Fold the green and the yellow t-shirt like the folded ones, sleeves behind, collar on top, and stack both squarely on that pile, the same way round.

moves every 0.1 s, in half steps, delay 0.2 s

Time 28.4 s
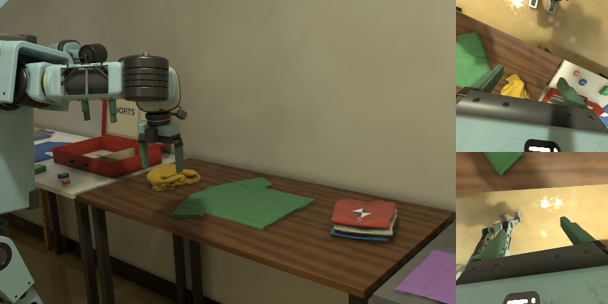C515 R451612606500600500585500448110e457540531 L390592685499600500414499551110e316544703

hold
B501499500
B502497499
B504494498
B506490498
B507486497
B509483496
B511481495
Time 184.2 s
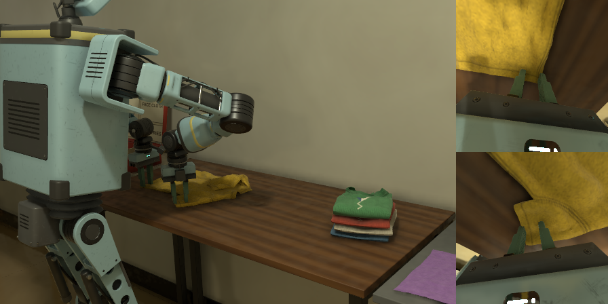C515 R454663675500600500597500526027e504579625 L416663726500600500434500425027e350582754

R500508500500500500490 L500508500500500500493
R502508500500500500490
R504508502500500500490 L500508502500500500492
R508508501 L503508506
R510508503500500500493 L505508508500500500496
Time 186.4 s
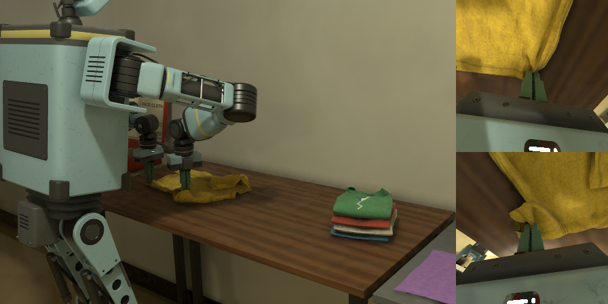C515 R459653679498600498592502540002e507571626 L419660729497600495434494425002e352580754

R523474526497472506500 L509490507491500509500
R525474530497472506500 L509490509491500509500
R529476531497474506500 L509492511493500507500
R529482533497472506500 L509494513493500507500
R527486534497472506500 L509496511491500507500
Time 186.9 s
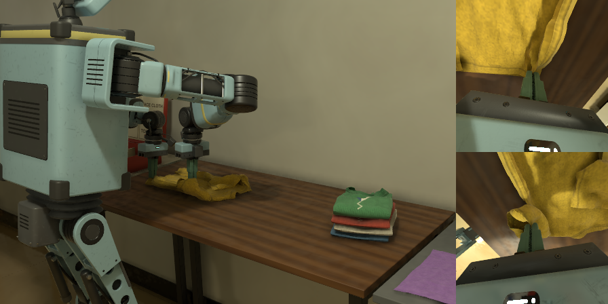C515 R465646686493600494579509560002e508565628 L422657732489599488435484425002e356579754

R527492534497472506500 L511496511491500509500
R527500532497474506500e488494525 L509500511491500509500
R527506532497476506500 L511502509491500509500
R527512532497478508500 L509504511491500509500
R527518532497478508500 L509506509489500509500
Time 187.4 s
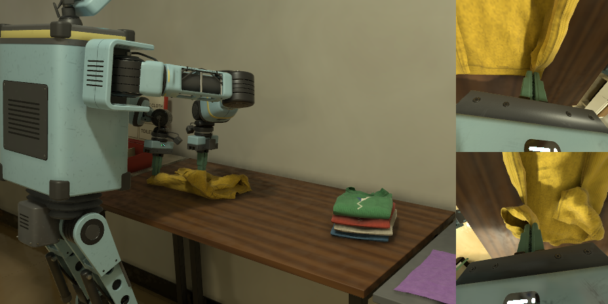C515 R473643695489599489561516578002e506563634 L424656735482596480437473427002e361578753

R527522532499478508500 L507508511489500509500
R525522530499478508500 L509508509491500509500
R523524528497476508500 L509508509491500509500
R523526526497476508500 L507508509491500509500
R520526522499482508500 L507510509491500507500
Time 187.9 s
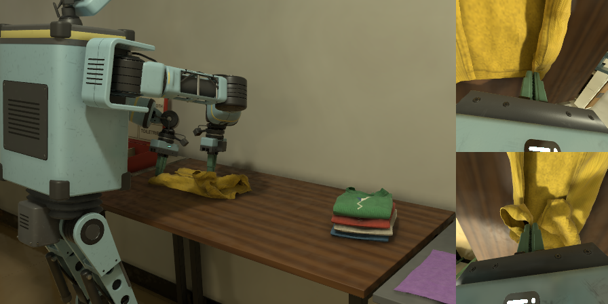C515 R481648703484597483542522588002e501567641 L427658737474592471440461430002e368580750

R518526520499486506500 L507510507493500507500
R516526519499486506500 L507512505493502507500
R511526515497486506500 L505510506494502505500
R507518507 L502508502496500502500
R502506504
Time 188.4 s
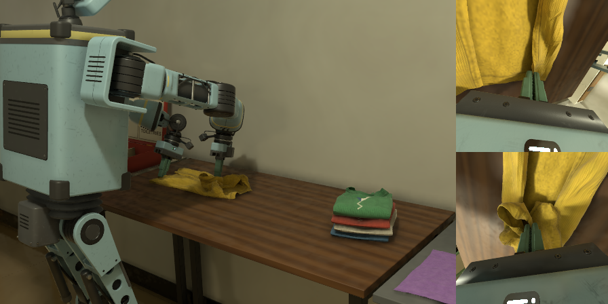C515 R486655709480595478526527593002e492572649 L429660740468587464442451434002e377582745

L500500500
hold
hold
hold
R503500508504500498500 L502500504
R508498515506500495500 L507500507502500500500
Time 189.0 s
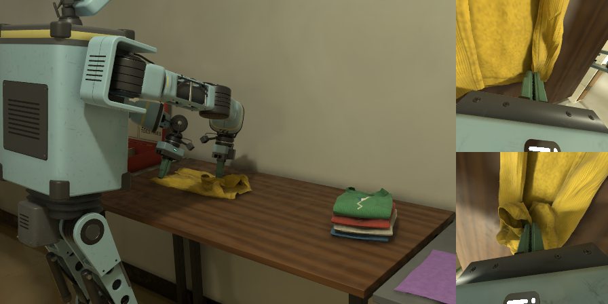C515 R486657710480595477524528593002e489574652 L429661740467587463443451434002e378582743

R510496519508500495500 L509502509502500498500
R510498519508500495500 L509502509504500498500
R508498519507500493500 L507502509504500498500
R508498519507500493500 L509502507
R508498519507498493500 L509502507502500498500
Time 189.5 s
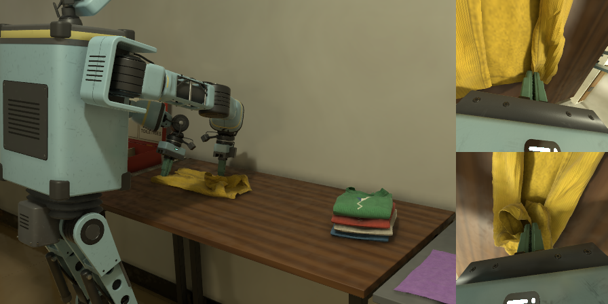C515 R488656714484597482525521594002e488574653 L431661742469588465442453433002e380582743

R508498517508500495500 L507500507502500498500
R505498512504500496500 L503500508502500498500
hold
R500500500 L500500500
hold
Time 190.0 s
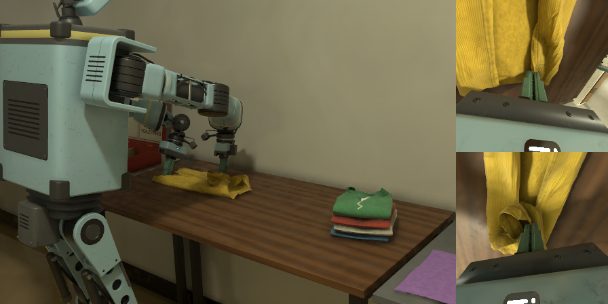C515 R490656718489599487525515595002e487573654 L432661744470589466441455433002e381581742

hold
hold
hold
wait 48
R503500506502500500511 L504500504500500500510
R505500510506500497523 L509500509500500500522
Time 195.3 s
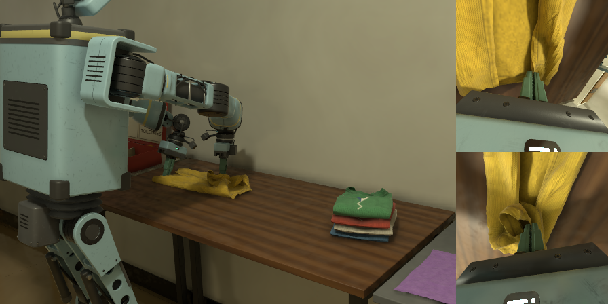C515 R490656718489599487525516595002e487573654 L432661744470589466441455433002e381581742

R503500512506500495500 L509498511
R505500512505500493500 L509496509
R503494512507500493500e506486501 L509492511506500495500
R503484512507502493500e514480497 L509486511511500491500
R503474512507504493500 L505476512515500487500
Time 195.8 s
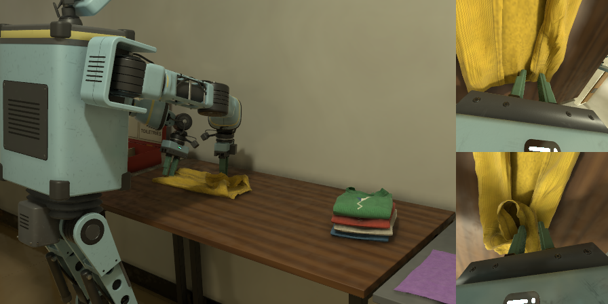C515 R491656720492599491526510596025e487573654 L434661746471589466441455432024e384581740

R501472512507504493500 L503470508515500487500
R501464512507504493500 L503464510513500487500
R497464508507504493500 L501464508513498489500
R495470507506504495500 L494466505513488493500
R493472507504506498503 L492466505511478493503
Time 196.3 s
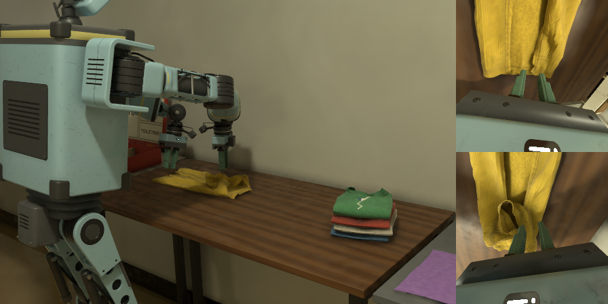C515 R492648724499600499529502596025e492567652 L436653749482596479437472428024e375576748

R487472509504508498500 L490466505511474493500
R485472510504508498500 L486466503512472495500
R483472510502508498500 L482464504512472495500
R481472508502508498500 L478464504511472493500
R477472508504508498500e501478506 L474464505511472493500e456474520
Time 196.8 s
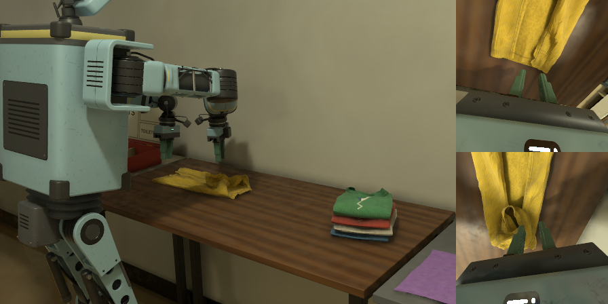C515 R489640726502600503536497593028e494562651 L433644750491599488453485413027e365571755

R477472508504510498500 L472462503512472495503
R473474509502508498503 L470460503512472495500
R473476507502506498500 L468464501512474495500
R482484504502504500500 L480478502508484497500
R494496501
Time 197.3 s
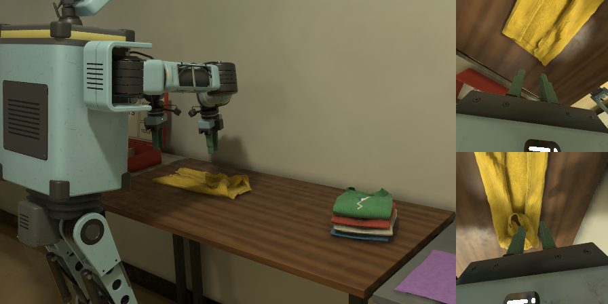C515 R482633728504600505543494590031e494557653 L426633751499600498477498403030e352565760

L500500500
hold
hold
hold
R496510476498502500494 L500500496500488500500
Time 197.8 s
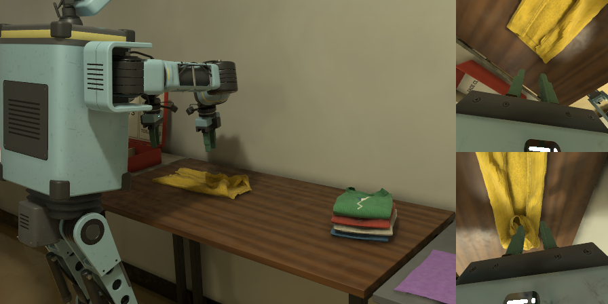C515 R480631728504600505544493590031e494556653 L424632751500600501481501402030e349563761

R492520455496504502488 L499500492500474500500
R489526447496506504500 L499500490498470500500
R489526451496506504496 L497500492498470500500
R490528457494504505500e516508478 L497502492500468500500
R490530461494504505496e512508483 L497502492500468500500
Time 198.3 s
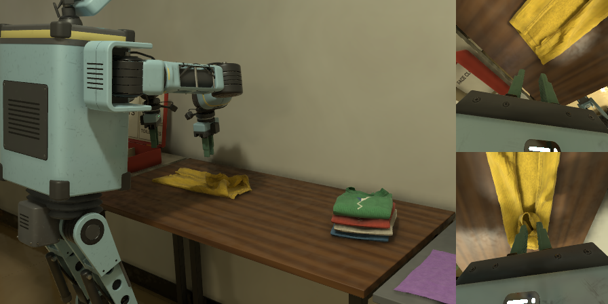C515 R479636719503600503547496588015e498558649 L424631749500600500499500400030e349564760

R491532465495504507500 L497500492500470500500
R493534467493504507500 L497498492500470500500
R493534471493502507500 L499500492500470500500
R491536473492502505496 L497500492500470500500
R492540475492504505500 L497500490500470500500
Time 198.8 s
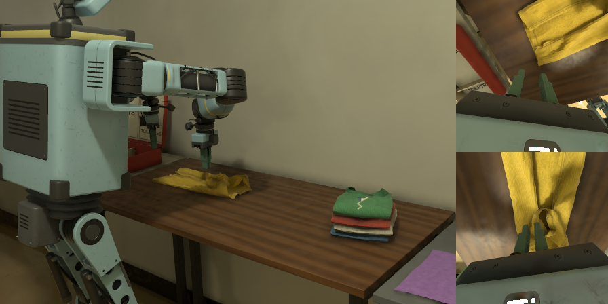C515 R476644709497600497550504587011e501561643 L423631747500600500528500404030e348565760

R494540480493504507500 L497500492498472500500
R497526488 L499502494498482500500
hold
hold
hold
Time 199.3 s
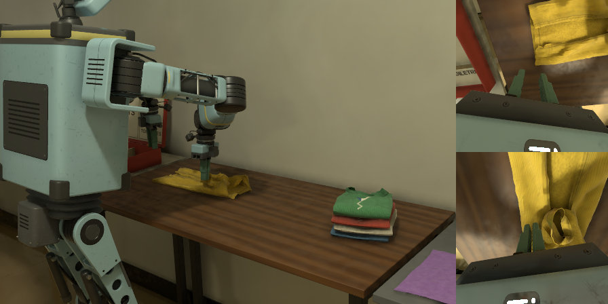C515 R474653704493599492552510585004e500567642 L423632745500600500549500413030e348567760

R501512506
R503522512
R504522516
R508516517
R512512517500498500500
R514508517500496500500
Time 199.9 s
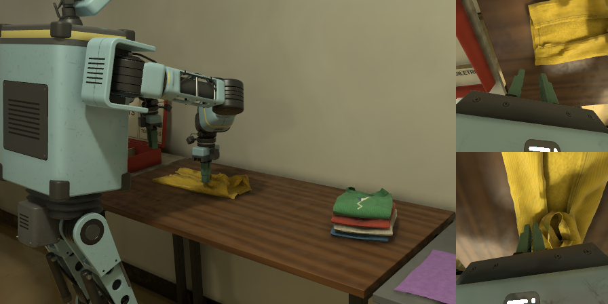C515 R475656707493599492552510585004e498570644 L423632745500600500549500413030e348567760

R516504521502496500500
R518504522502496500500
R518504522500494500500
R520504522500494500497e482498520
R520502524500496500500
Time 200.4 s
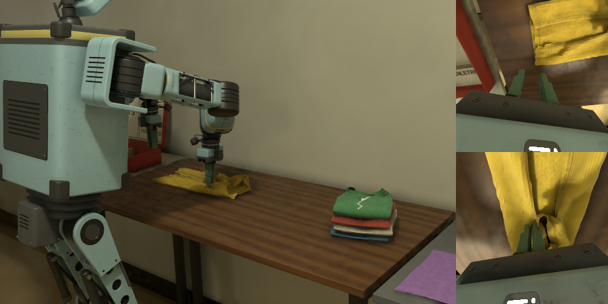C515 R479658712493599493549510587004e495572647 L423632745500600500549500413030e348567760

R523502526502496500507
R520508524502496500500
R520508524504496498500
R518506522504496496500
R516502519504494496500
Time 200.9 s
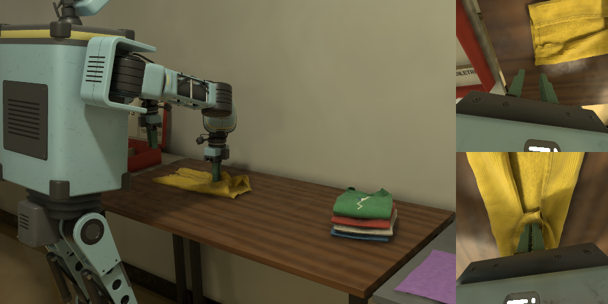C515 R485660718493599493545510589004e489573652 L422632745500600500549500413030e348566760

R509494513504492498500
R505484510506492495500
R501472508506492495500
R499462508506492495500
R495456509506490497500
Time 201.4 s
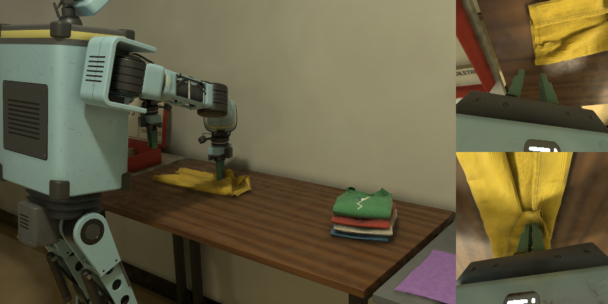C515 R488659722497600496540505592004e487573654 L423632745500600500549500413030e348566760

R493454509506490497506
R489458509504484496500
R485460511502476496505e505468508
R479460514502472496500
R475458516502472498505
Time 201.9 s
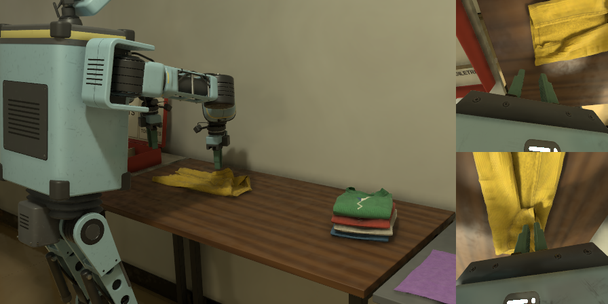C515 R486647725500600501530499595010e492566653 L423632745500600500549500413030e348566760

R470458519504472498500
R470460519504474498500
R479474512502484498500
R492492505
L500500500
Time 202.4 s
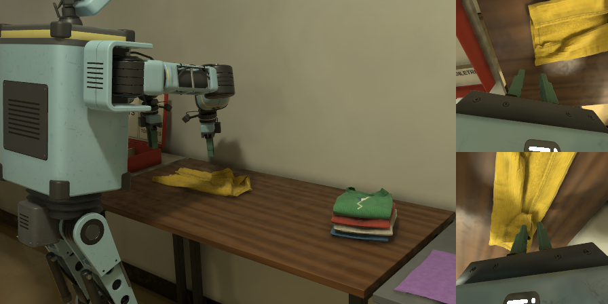C515 R480636729503600504504496600020e491559655 L423632745500600500549500413030e348567760

hold
hold
hold
R491494511500486498500 L502496496504494496500
R480488522500472496503 L503492492509488491500
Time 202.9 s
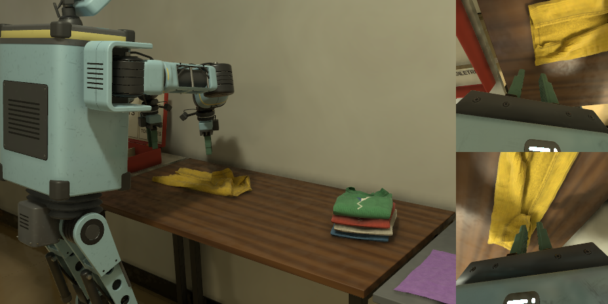C515 R479635730503600504502496600020e491558656 L423632745500600500549500413030e348566760

R473484529501468494500 L503490490509488489500
R475484529501468494500 L501490488509488489500
R476484526499468494500 L503490488509486489500
R476486526499466494504 L503490488509486487500
R476486526502466496500 L503490490509488489500
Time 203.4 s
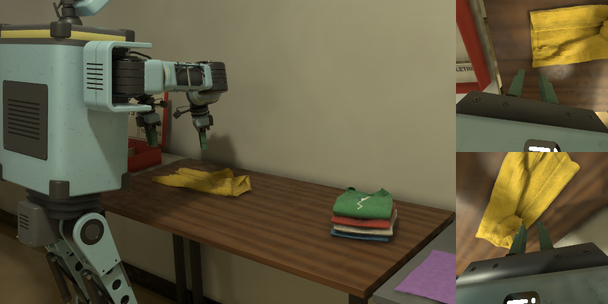C515 R473632736506600506477496597023e486557660 L423629743508599508557502418030e346567760

R477486528502468496500e474488521 L503492490509488489500
R477486528500468496500 L503492488509488489500
R476486526499468494503 L501492488509486489500
R476484526501468494500 L503490488509486489500
R476484526502468496500 L505490487509488489500
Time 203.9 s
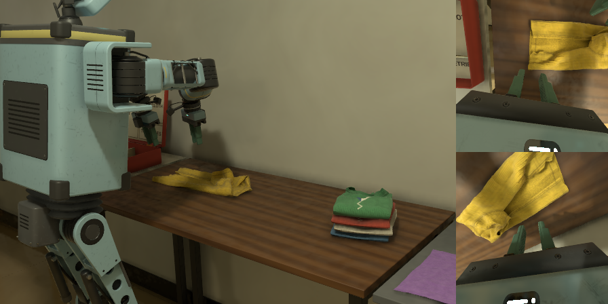C515 R467628744508599508448498585030e479555666 L424627740517597518567502426030e344567760

R476486526502468496500 L503490490509488489500e504500500
R478488526502470496500 L503492490507488489500e504500500
R486492517500482496500 L501494494505492493500
R494496505500494498503 L500498498502498498500
hold
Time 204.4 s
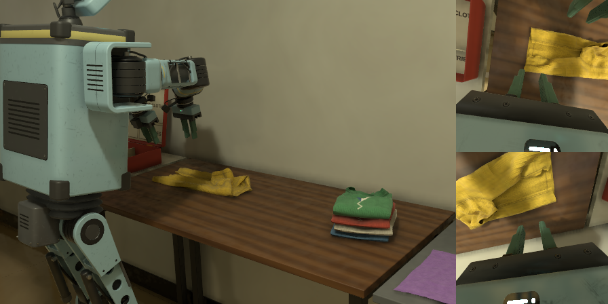C515 R461624751510599512426499567030e471554670 L425624737525593528575500434030e345568760

R502500500
hold
L500500500
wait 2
R500510498e504514502 L500508500e500516500
R498530498498500502500e516546502 L498526498498500502500e500552498
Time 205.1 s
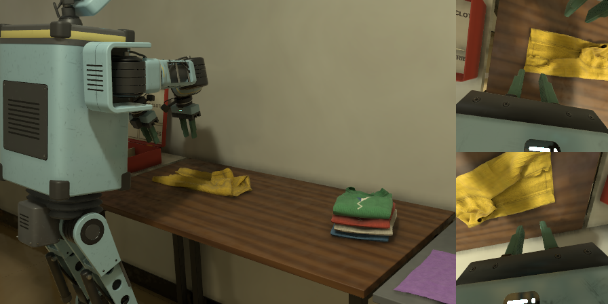C515 R460624751510599512425500566033e470554671 L425624737525593528575500434030e345568760

R496550496496500504500e531580505 L496546496496500504500e502590500
R498558498e537594506 L498556498e502606500
R500552502500500500500e533588505 L500552500e502600500
R502540502e527576505 L502542500e504588500
R500532502e525566506 L502536502e506576501
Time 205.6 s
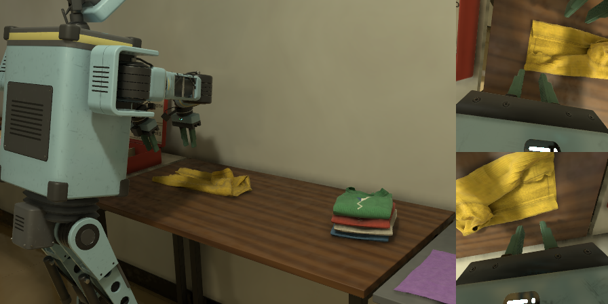C515 R459634750508599510425500566033e475569671 L424634736522594526575500434030e345585759

R502530502502500498500e521564506 L502534502e506572501
R500534502e518564504 L502534502502500498500e506574499
R500532502502500498500e515564505 L502534502e506574495
R502528502e510564503 L500532502502500498500e505572493
R502518502502500498500e508556503 L502522504e510566495
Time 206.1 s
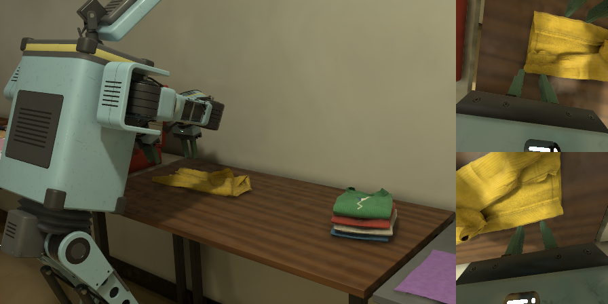C515 R460645750509599510425500566033e482588673 L425645736523593527575500434030e346607759

R502506504e506540503 L502508504502500498500e512550495
Re500516502 Le508524495
R500498500
hold
hold
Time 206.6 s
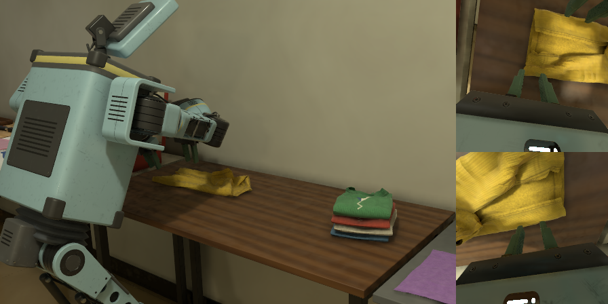C515 R461649751510599512425500566033e484600674 L425649737525593528575500434030e348622758

L500502500
R500502500 B500500507
B500500523
B500500540
B500500548
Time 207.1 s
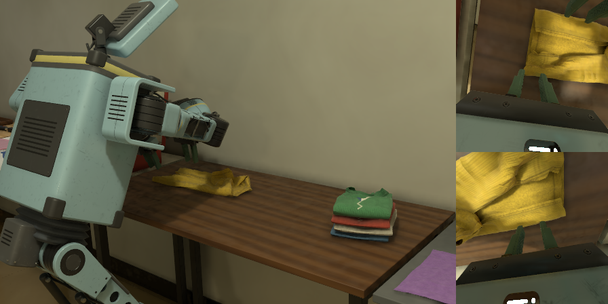C515 R460649751510599511424500566033e483600674 L424649737525593528576500435030e347621757

B500500544
B500500530
hold
hold
hold
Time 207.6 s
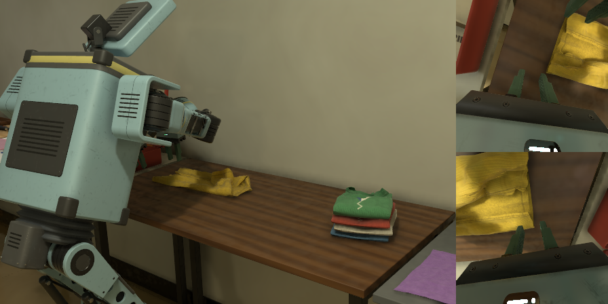C515 R442649761509599513416500554033e476600689 L409649742521593532584500447030e329621750

hold
hold
R509510505496504500500 L526508497496504500503e519486512
R517520508494508499500 L550516493494510499500e536476521
R519524510492510499500 L558518492492512499500e540486514
